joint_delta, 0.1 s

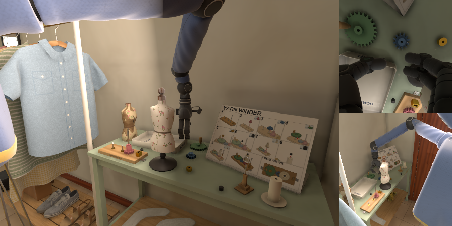R joints 103 20 -127 85 -60 12 -56, 863 -129 106, 1 -4 -100, -86 -52 1, 34, tips 0 -29 158, 15 27 160, -15 27 160. Torso joints 768. Base. Camera 130 -736 469, 69 69 -24, 70 -71 -1

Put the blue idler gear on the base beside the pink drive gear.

R485530501493515498501499t500499501i500500500m500500500 B500500500
